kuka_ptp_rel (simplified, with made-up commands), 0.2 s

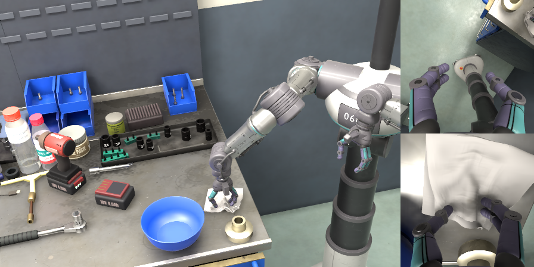R joints 106 -11 -38 93 -110 42 -23, 343 -286 14, 0 0 -100, -74 68 0, 34, tips 0 -24 96, 8 22 96, -8 22 97. L joints 100 26 106 125 95 96 -10, 259 30 232, 23 -13 -97, -35 -94 5, 45, tips 0 29 96, 8 -27 97, -8 -28 97. Torso joints 416. Camera 1176 256 985, -66 -48 -58, -55 83 -7

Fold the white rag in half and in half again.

R: PTP_REL {A1 -0.26, A2 0.25, A3 -0.35, A4 -0.78, A5 -0.37, A6 0.42, A7 0.44}
R: GRIP(54.8)
R: SET_thumb({thumb_x 0.0, thumb_y -8.9, thumb_z -1.1})
R: SET_index({index_x 0.0, index_y 7.9, index_z -1.0})
R: SET_middle({middle_x 0.0, middle_y 9.0, middle_z -1.9})
L: PTP_REL {A1 0.00, A2 0.04, A3 0.02, A4 0.06, A5 0.02, A6 0.00, A7 0.02}
L: GRIP(45.4)
